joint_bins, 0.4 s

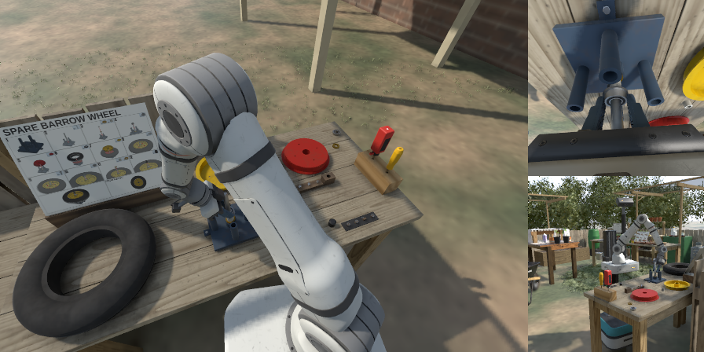R joints -42 35 117 -35 50 -32, 433 206 101, 12 -49 -86, 97 22 0, 33. Torso joints 528. Base. Head -7 49. Camera 1 140 757, 65 -8 -75, -13 -99 0

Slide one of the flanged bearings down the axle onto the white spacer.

128 133 128 126 124 132 62 128 128 128 128 128 128
